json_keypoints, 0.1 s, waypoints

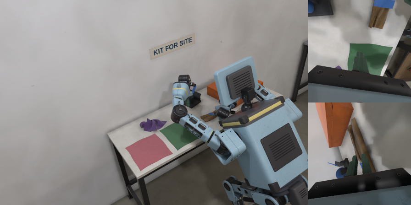R 436 -9 51, 67 -45 -58, -60 13 -79, 14. L 565 179 139, -16 2 -99, -98 10 16, 0. Base. Camera -668 1016 1213, 75 -34 -56, -49 -86 -13
{"right": {"points": [355.1, 45.3, 120.7, 446.2, -11.3, 64.1, 426.1, -6.9, 37.4]}, "left": {"points": [583.6, 176.5, 257.2, 554.9, 179.9, 140.3, 574.5, 178.0, 137.2]}, "base": [0.0, 0.0, 0.000]}

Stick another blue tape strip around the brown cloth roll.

{"right": {"points": [362.0, 37.4, 144.0, 453.6, -19.3, 88.3, 432.4, -14.6, 60.0]}, "left": {"points": [584.5, 175.2, 256.7, 554.9, 178.9, 140.0, 574.5, 177.0, 136.7]}, "base": [0.0, -0.3, 0.000]}
